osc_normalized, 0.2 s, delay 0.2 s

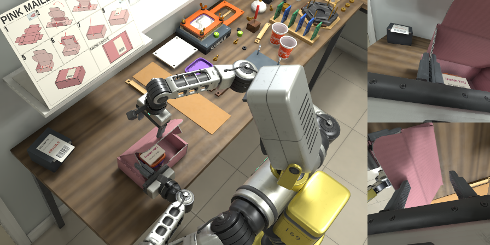R 497 69 233, 16 0 -99, 99 0 16, 80. L 459 160 123, 100 2 -7, 2 -100 2, 2. Base. Camera -48 621 1303, 35 -48 -80, -74 -67 8

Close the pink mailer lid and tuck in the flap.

[-0.045, 0.001, -0.132, 0.014, 0.139, -0.004, -0.26, -0.002, -0.002, 0.001, 0.003, 0.006, -0.003, 1.00, 0.000, 0.000, 0.000]
